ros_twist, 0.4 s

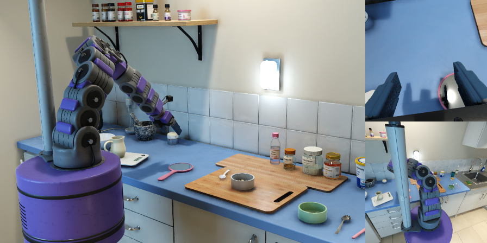R 560 389 1081, 60 28 -75, 43 -90 0, 80. Base. Camera -297 -1463 1613, 43 87 -24, 89 -45 -3

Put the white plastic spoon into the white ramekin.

twist: {linear: {x: 0.120, y: -0.191, z: -0.045}, angular: {x: -0.06, y: 0.08, z: 0.21}}
gripper: {position: 0.064}
cmd_vel: {linear: {x: 0.000, y: 0.000}, angular: {z: 0.000}}
